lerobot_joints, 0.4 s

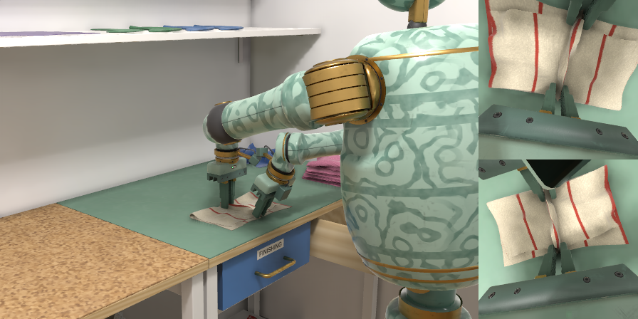R joints 63 8 -85 95 61 -104 110, 476 44 817, 46 6 -88, 14 -99 0, 11. L joints 80 4 -88 48 105 -94 -98, 589 60 815, 0 0 -100, -16 99 0, 11. Torso joints 305. Base. Camera -571 1012 1312, 74 -63 -24, -65 -76 0
{"right_j1.pos": 63.4, "right_j2.pos": 7.6, "right_j3.pos": -85.3, "right_j4.pos": 94.7, "right_j5.pos": 60.7, "right_j6.pos": -103.9, "right_j7.pos": 110.1, "right_grip.pos": 10, "left_j1.pos": 80.5, "left_j2.pos": 4.5, "left_j3.pos": -88.4, "left_j4.pos": 48.1, "left_j5.pos": 104.5, "left_j6.pos": -93.7, "left_j7.pos": -98.2, "left_grip.pos": 10, "t1.pos": 304.9, "forward.pos": 0.0, "left.pos": 0.0, "turn_left.pos": 0.0}

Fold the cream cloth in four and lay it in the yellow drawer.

{"right_j1.pos": 63.3, "right_j2.pos": 7.4, "right_j3.pos": -85.7, "right_j4.pos": 94.2, "right_j5.pos": 60.0, "right_j6.pos": -103.6, "right_j7.pos": 110.0, "right_grip.pos": 7, "left_j1.pos": 80.1, "left_j2.pos": 4.2, "left_j3.pos": -88.4, "left_j4.pos": 47.3, "left_j5.pos": 104.3, "left_j6.pos": -93.4, "left_j7.pos": -98.9, "left_grip.pos": 5, "t1.pos": 304.4, "forward.pos": -0.1, "left.pos": 0.0, "turn_left.pos": 0.0}
